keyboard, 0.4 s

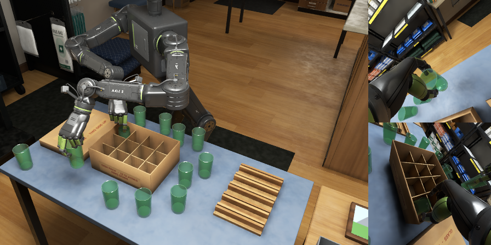R -233 858 1126, 0 100 -2, 25 -2 -97, 36, tips 15 11 124, 15 80 125, 7 45 63, -10 43 56, -22 42 51. L -365 775 878, 0 100 1, 48 -1 88, 49, tips 15 -14 124, 24 -78 125, 6 -77 125, -10 -41 57, -21 -41 52. Base. Camera 981, 2 60 80, 100 -3 0

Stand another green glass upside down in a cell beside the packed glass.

R> a47 r38 w30 e12 l15 z6 thumb 0 -3 0 index -1 6 0 middle -1 -2 10 ring 0 -3 8 little 0 -2 5 L> a13 r11 w45 i12 q3 j4 x15
